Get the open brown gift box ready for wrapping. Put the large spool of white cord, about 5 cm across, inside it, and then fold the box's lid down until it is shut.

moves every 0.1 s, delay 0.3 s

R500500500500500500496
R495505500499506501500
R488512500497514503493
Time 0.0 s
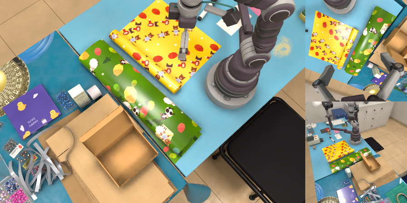C571 R522628336500600500493500400092e565602339

R479520499494523505500
R472526499492530507500
R468529500491534507500
R468529502491535507500
R471527502491533506500
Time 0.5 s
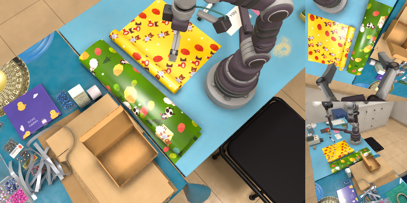C571 R516634335495600494471493404085e564602339

R473527502490532504496e473512527
R472528502488534503500e477515536
R469529502485536504494e481518540
R465530501482539505500
R461532500479542504500
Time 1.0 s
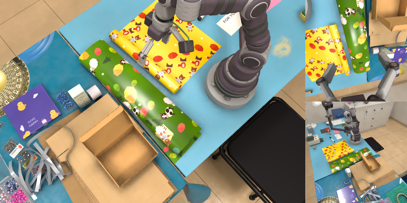C571 R505645336484598487435480427085e555605343

R458535499477544503500
R456537499475544502497
R456538499473544500500
R456539499472543499500
R457539499470542497500
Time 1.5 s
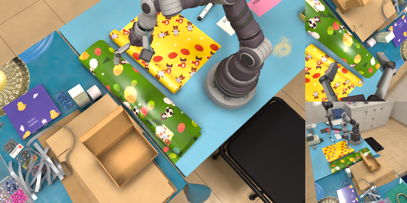C571 R490659336470592475408465481078e545615359

R457540499469540496496
R460539500469537495500
R464537500471533495497
R471532499476527495500
R479525499482520496500
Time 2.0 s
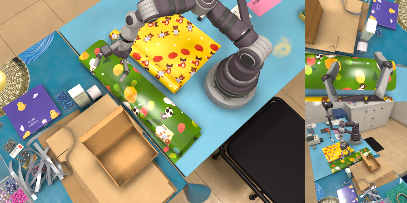C571 R470677336453579461419479555072e535635365

R486516499488513498500
R493508499
hold
hold
hold
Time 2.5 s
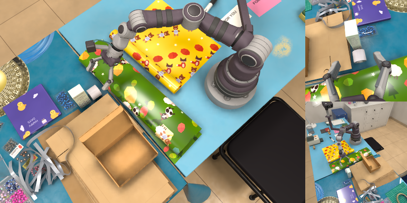C571 R462686336445571456437500578070e532645363

R496512496
R492524493
R490534491
R489536490
R491532492500501500500
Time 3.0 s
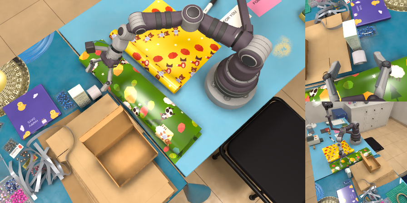C571 R461690335445571456438500578070e531647361

R493524494
R496514497
hold
hold
R499500500500500500460
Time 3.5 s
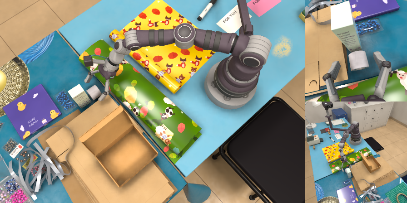C571 R457702332444571456438500579070e527654352

R499500500500500500460
R500500500500500500460
R500500500500500500460
R500500500500500500460
R500500500500500500460
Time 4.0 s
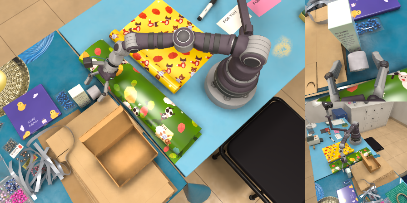C571 R457702332444571456438500579061e527654351

R500500500500500500460
hold
hold
hold
R505491501
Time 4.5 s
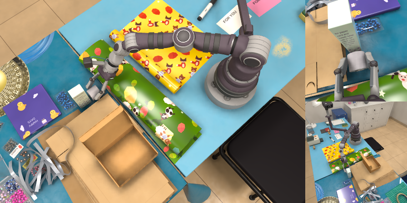C571 R457702332444571456438500579038e527654351

R510480502
R520467500500499500500e515489540
R530458498500498500500e520488542
R539454493500497500500
R545454489501496500500
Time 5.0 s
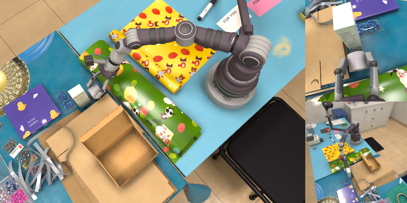C571 R460697332445571456439501579038e529652359

R549458483501496500500
R551462478500496500500
R551467473500496499500
R551470469500496499500e507485505
R549473464500496499500e502480498
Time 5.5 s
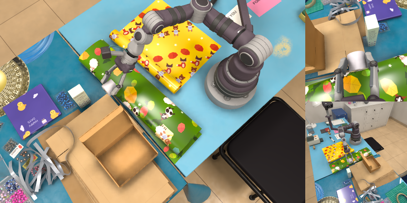C571 R475680327446571455436500576037e537648371

R546477459500496499500e498473491
R540483451500496499500e492467481
R532489445500496499500
R518499440499496499500
R503507439499496499500
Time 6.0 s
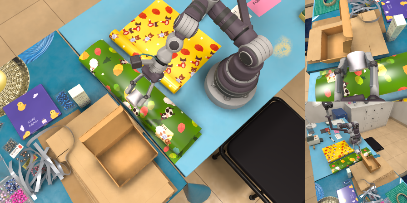C571 R497667311448571452431499573037e540637372

R486516442499496499500
R474523447499496500500
R469527457
R468528466499498501500
R475525476499498501500
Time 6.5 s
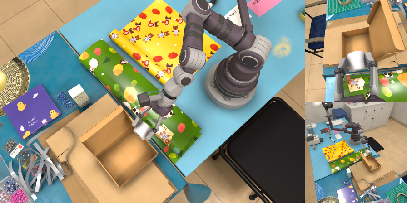C571 R497670287452571449427500569037e530633353

R483521483
R491514490500499500500
hold
hold
hold
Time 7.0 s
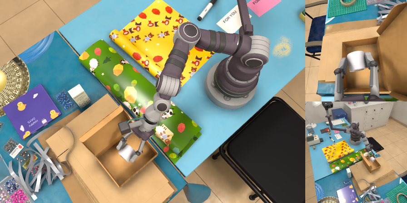C571 R488679277453571447426500567037e526639344

hold
R501510500
R501520501
R501530501e497521502
R501534501
R501530500
